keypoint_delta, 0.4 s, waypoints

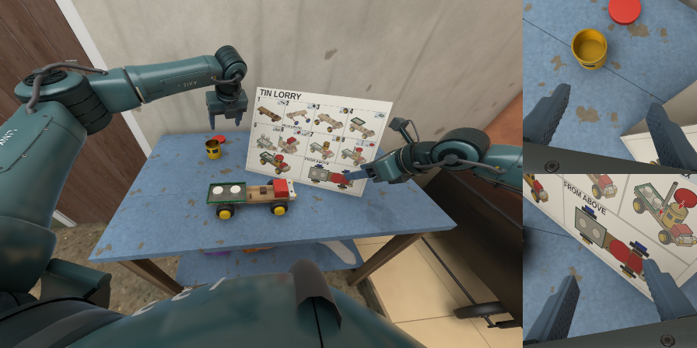R 276 342 364, -35 77 54, 84 1 54, 62. L -122 285 542, -24 89 38, 91 7 41, 74. Base. Head 13 44. Camera 466, 0 69 72, 100 0 0

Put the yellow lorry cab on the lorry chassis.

R500500500 L477560552420488512491500430 E499500
